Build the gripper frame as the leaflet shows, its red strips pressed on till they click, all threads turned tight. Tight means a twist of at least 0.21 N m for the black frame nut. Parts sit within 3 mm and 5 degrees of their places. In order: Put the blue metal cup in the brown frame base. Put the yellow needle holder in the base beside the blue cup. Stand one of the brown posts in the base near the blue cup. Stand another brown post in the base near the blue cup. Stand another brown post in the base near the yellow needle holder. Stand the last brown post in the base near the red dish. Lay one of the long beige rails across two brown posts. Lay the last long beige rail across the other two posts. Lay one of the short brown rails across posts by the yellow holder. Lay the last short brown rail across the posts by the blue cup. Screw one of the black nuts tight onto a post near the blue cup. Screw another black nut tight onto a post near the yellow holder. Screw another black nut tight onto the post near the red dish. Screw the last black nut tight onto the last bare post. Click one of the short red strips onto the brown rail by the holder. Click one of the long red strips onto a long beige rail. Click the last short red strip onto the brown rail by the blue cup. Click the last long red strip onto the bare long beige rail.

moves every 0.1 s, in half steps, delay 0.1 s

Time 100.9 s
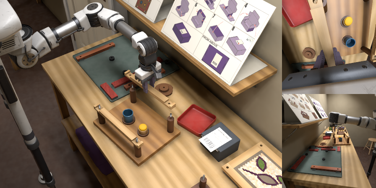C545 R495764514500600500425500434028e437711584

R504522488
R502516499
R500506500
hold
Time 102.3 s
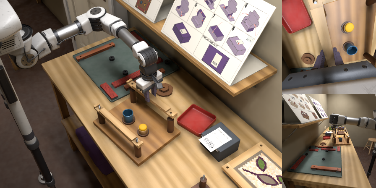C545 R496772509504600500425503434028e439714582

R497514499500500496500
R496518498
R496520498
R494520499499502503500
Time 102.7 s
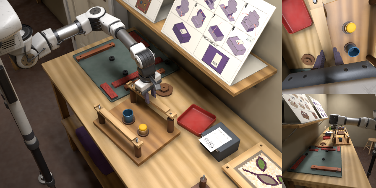C545 R496775510508600500425506434028e438715583

R494520499501502509500
R496520498501500516500
hold
R496508498
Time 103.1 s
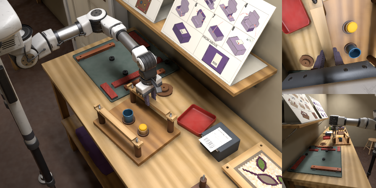C545 R496778510503600500425502434028e439717582

hold
hold
R496504498500500500517
hold
hold
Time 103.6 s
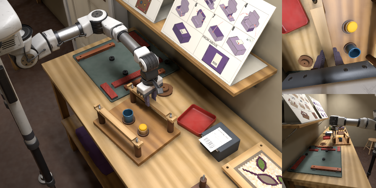C545 R496779510501600500425501434028e440717581

hold
hold
hold
R501490502
R500474500
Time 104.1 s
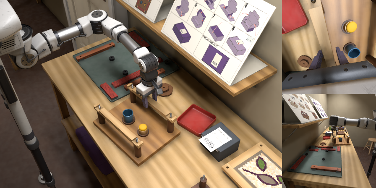C545 R496779509501600500425501434045e440718581

R494464509500496500500
R483468525500486500500
R470470547500476500500
R458470564498468501500
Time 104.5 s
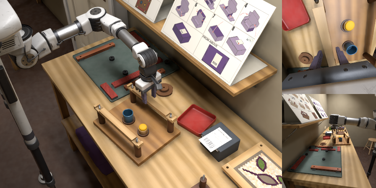C545 R494773512501600500428501431045e438714584

R452470577500462500500
R450474583500460500500e439486569
R450484586501460502500
R453494588499460503500
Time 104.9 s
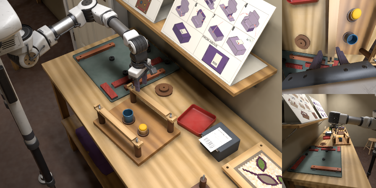C545 R485767527502600500448501415045e427710598

R455502590500460500500
R454508592500460500500
R452516596501462502500
R450522597501462502500
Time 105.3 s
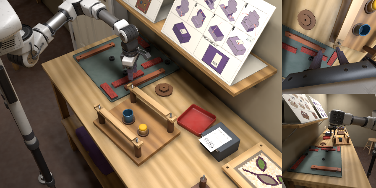C545 R475767546501600500475501403045e411709611

R448528598500464500500
R448530598500466500500e406516542
R447532597500468500500e406518535
R446532595501470502500e408520529
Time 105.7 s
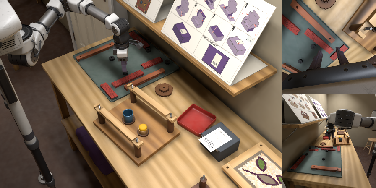C545 R465773567501600500501500400045e392711621

R444532596501472502500e404518524
R444530596500472500500
R442530595500474500500
R441530594500476500500
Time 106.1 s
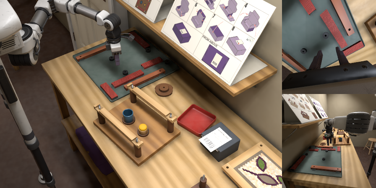C545 R454779587501600501523500403045e372715627

R439528592501478502500
R438526593501478502500
R437524591500478500500
R435524592500478500500
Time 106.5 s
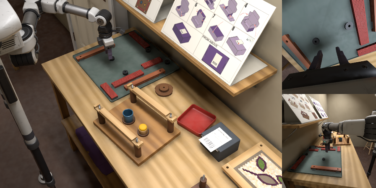C545 R441785607500600501539501408045e353717627

R435522592500480500500
R434522591500482500500
R440520582500488500500e444516486
R451514566
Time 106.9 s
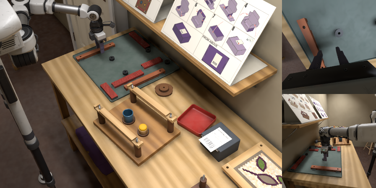C545 R427790626500600500552500414045e337719625

R468516543503498501500
R485524521
R496522505
R500512500
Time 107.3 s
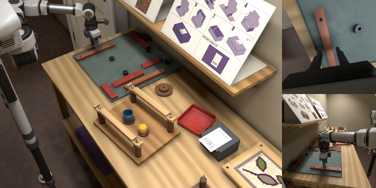C545 R420794637500600501554501416045e331722623

hold
hold
hold
hold
R499518498
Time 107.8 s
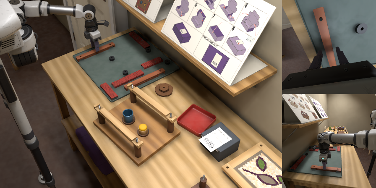C545 R420796637500600501554501416045e331723623

R497536499
R497540499
R500530500499500498500
R500516500
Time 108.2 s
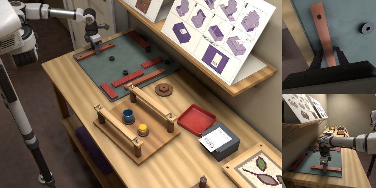C545 R420802637500600501554501416045e331725623

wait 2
R500500500
R500500500500500500460
R500500500500500500460
R500500500500500500460
hold
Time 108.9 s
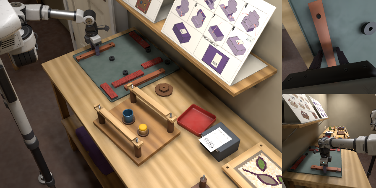C545 R420803637501600501554500416045e331727623

R500500500500500500461
hold
R500496500
R500480500
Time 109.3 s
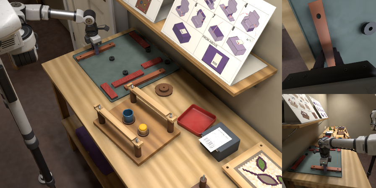C545 R420803637501600501554500416027e331727623

R500464500
R500458500
R500464500
R500478500
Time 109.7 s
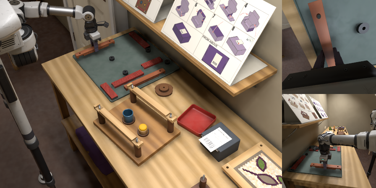C545 R420796637501600501554500416027e331723623

hold
R500498500
hold
R502498499
R505494490
R512486474
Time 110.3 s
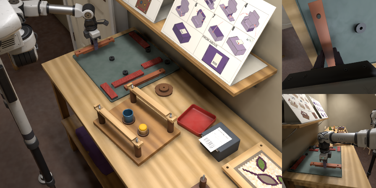C545 R420795636501600501554500416027e330722623

R524480447
R535476424500498500500
R542474408
R545472401498498501500e548490513
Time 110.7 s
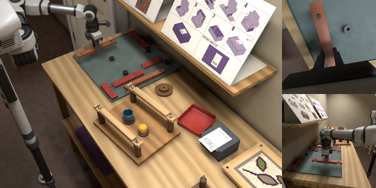C545 R424791626501600501555500416027e334719624

R545470399e555490513
R545472399498498501500e562488513
R546470400500498500500e573484511
R546472400e581486509
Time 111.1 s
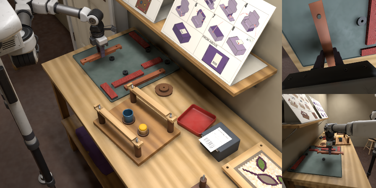C545 R433785605500600501556500417027e345717626

R546472400500498500500
R546472403
R547472402497498499500
R547470402497498499500
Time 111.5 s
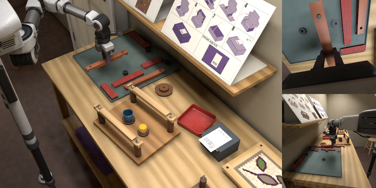C545 R443779584500600501557501418027e363713627

R549470401500496500500
R549472401
R549474401500498500500
R550474403497496499500
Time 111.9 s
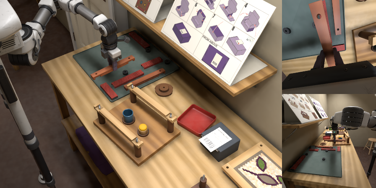C545 R453773563500600501559501419027e385709623

R553474403
R553478403500496500500e600488445
R552482402500496500500e597494440
R555486402500496500500
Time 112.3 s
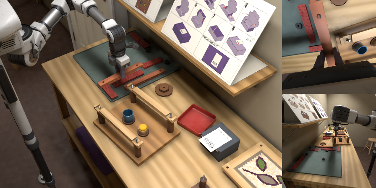C545 R463768543500600500561500421027e406705613

R555488402499496498500
R554492401499496498500
R554494401499496498500
R554496401500496500500
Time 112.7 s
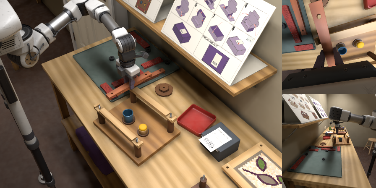C545 R474765522500600500563500422027e425704598

R553498399
R553498399499498498500
R551500400501498497500
R551500400
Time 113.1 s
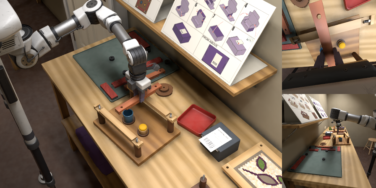C545 R485765500500600500565500424027e439704578

R550500398500498500500
R548500404
R542500420499498498500
R531504440
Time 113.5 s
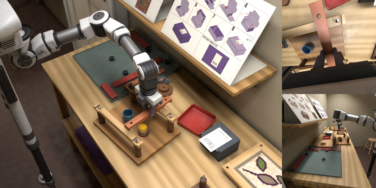C545 R495764479499600500566501425027e447706556

R518514468
R507522489
R502518499
hold
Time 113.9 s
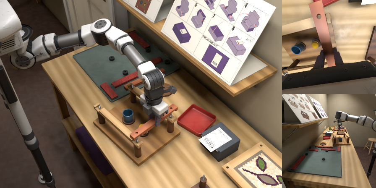C545 R499767470500600500566500425027e449708546

hold
hold
hold
R499506498502500499500
R499512498
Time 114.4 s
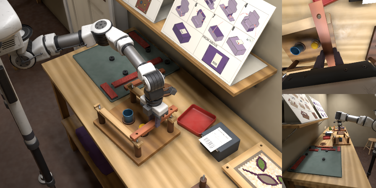C545 R499768470500600500566500425027e449708547

R499516498502502499500
R500516500
R499516498
R499514498499500498500
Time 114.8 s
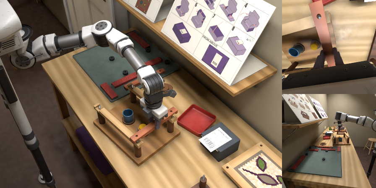C545 R499771470501600501566500425027e450710546

R497510499
R495506503500500496500
R497508502499500494500
R496512500499500494500
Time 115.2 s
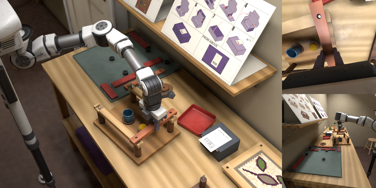C545 R499773470504600500566498425027e450710547

R496514500
R496516500
R496518500
R496518500
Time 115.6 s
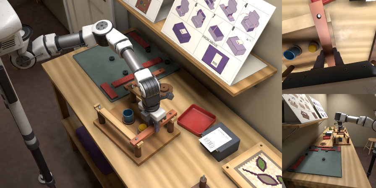C545 R499776470506600500566496425027e450711549

R496516500501500506500
R496512500503500512500
hold
hold
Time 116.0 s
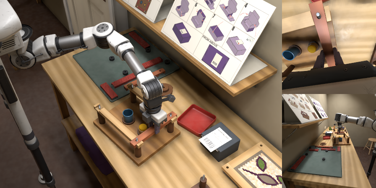C545 R499778470501600501566500425027e450713547

R497506499
hold
R497506499501500502510
R497506499501500502509
hold
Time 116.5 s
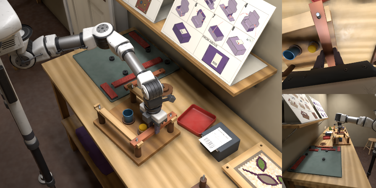C545 R499778470501600501566500425029e450713547

hold
R498496501
R499476503
R499450506
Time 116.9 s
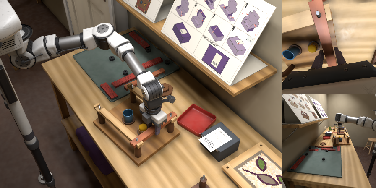C545 R498778470501600501566500425036e450713547

R493426519500502500500
R484412536e487460539
R476408553
R469414564500502500500
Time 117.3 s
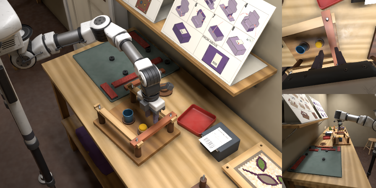C545 R496762475501600501566500424036e448706551

R464422572
R459430578499504503500
R453442583
R452454589501502502500
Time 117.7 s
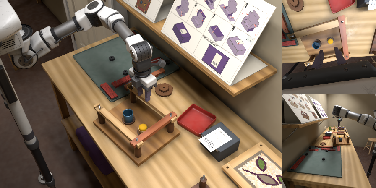C545 R488746491501600500564500423036e442697566

R448470594500504500500
R447488597
R448508598499504503500e439510592
R450524597501504502500e439522587
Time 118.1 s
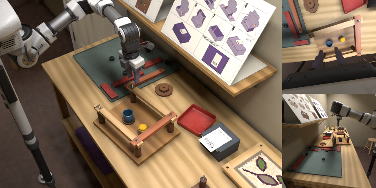C545 R478741511501600500562499422036e431693585

R454542592501504502500
R458556587
R466568582498504501500
R474576580
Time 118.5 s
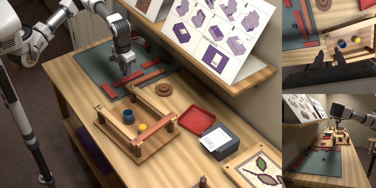C545 R469751530501600501560500420036e418698602

R484582576501504502500
R491584572501504502500
R497588568500504500500
R506588567500504500500
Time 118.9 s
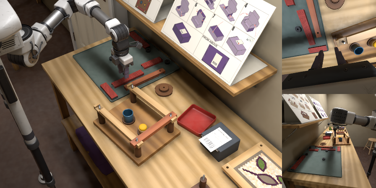C545 R466768546500600500558500418036e407707613

R518588567
R530584566500504500500e483552515
R544576567
R556566567502504499500
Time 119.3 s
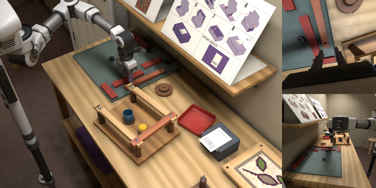C545 R471786560500600500556500417036e402718618

R569550565502504499500
R575532559502504499500
R564514545
R546504528
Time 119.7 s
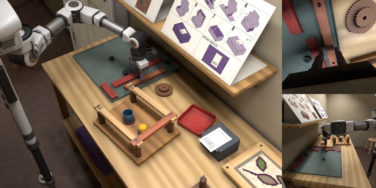C545 R485796573500600501553501416036e405724616

R526498515
hold
hold
hold
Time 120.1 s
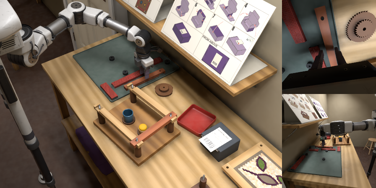C545 R489796575500600501553501415036e408725615

hold
R500516500
R500534500500502500500
R502538499
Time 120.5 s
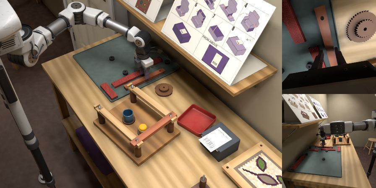C545 R489798575500600501553501415036e408725615

R500530500
R500516500
hold
hold
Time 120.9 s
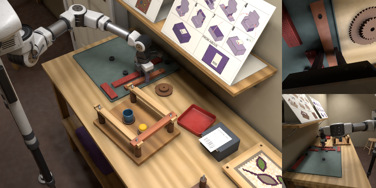C545 R490803575500600501553501415036e409728614

hold
R500500500500500500464
hold
hold
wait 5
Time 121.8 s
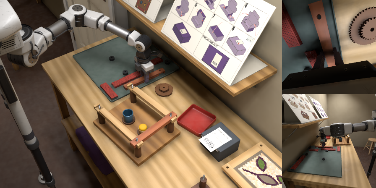C545 R490803575500600501553501415028e409728614

R500490500
R500472500
R500458500
R500458500
R500470500
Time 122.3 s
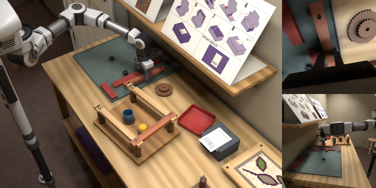C545 R490798575500600501553500415027e409726614

R500484500
hold
hold
hold
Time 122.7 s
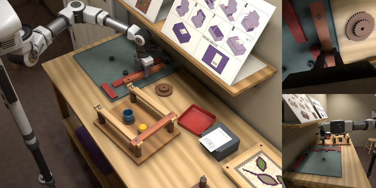C545 R490794575500600501553501415027e408724615

R490500492500498500500
R477498482
R455494462500496500500
R437488445498494501500e477494512
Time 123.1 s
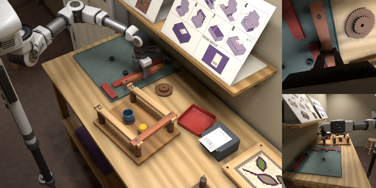C545 R486794573500600501554501416027e407723615

R433468434498492501500e480486510
R436446431498492501500e484474508
R449424433500492500500e496460500
R462418434500492500500
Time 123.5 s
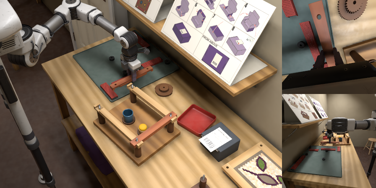C545 R473786559500600500558500419027e403720617

R474414431498492501500
R478416427498492501500
R478428415499494503500
R477444406501494502500
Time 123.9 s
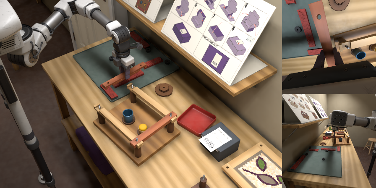C545 R467768545501600500563500422027e406711615

R474468398500494500500
R470488399499494498500
R472506414
R478516438498498501500
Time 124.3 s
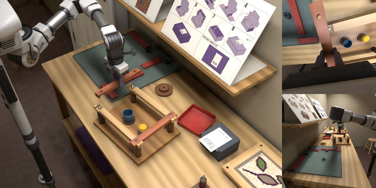C545 R460763524501600500566500425027e417704605

R488524465
R494526487
R499518498
hold
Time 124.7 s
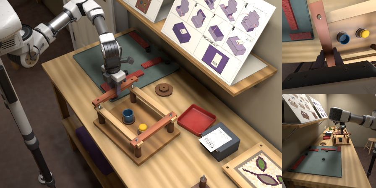C545 R458768517500600500566500425027e422705601

hold
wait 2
R500508500502500499500
R500516500
R500520500
